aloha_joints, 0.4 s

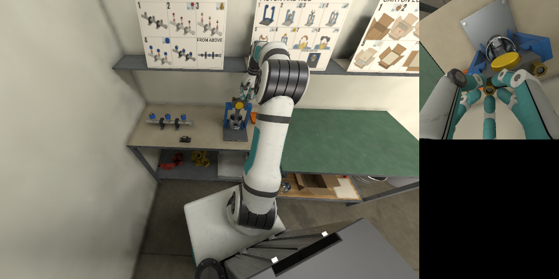R joints 28 30 76 0 74 -16, 601 -284 262, 1 0 -100, 98 -21 1, 24, tips 0 -20 146, 19 -7 146, 12 16 147, -11 16 146, -20 -6 146. Torso joints 613. Base. Camera 13 160 771, 57 -20 -80, -33 -94 0
[0.487, 0.517, 1.331, 0.005, 1.286, -0.280, 0.15, 0.000, -0.020, 0.146, 0.019, -0.007, 0.146, 0.012, 0.016, 0.147, -0.011, 0.016, 0.146, -0.020, -0.006, 0.146, 0.613, 0.000, 0.000, 0.000]

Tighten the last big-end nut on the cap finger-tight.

[0.488, 0.523, 1.323, 0.008, 1.296, -1.121, 0.15, 0.000, -0.020, 0.146, 0.020, -0.007, 0.146, 0.012, 0.017, 0.147, -0.011, 0.017, 0.146, -0.021, -0.006, 0.147, 0.613, 0.000, 0.000, 0.000]
